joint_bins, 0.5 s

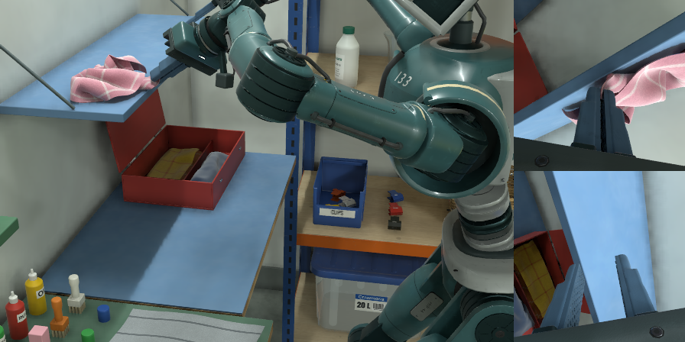R joints 132 42 -105 111 -108 71 -17, 544 -156 439, 82 1 -58, 58 0 82, 32. L joints 118 31 -95 105 -114 70 -150, 562 59 405, 79 -15 -59, 52 67 53, 2. Torso joints 382. Base. Camera 151 1265 799, 17 -89 -42, -98 -19 0

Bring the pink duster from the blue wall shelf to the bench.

127 125 128 127 128 129 130 73 125 131 140 129 132 140 189 0 128 128 128 128
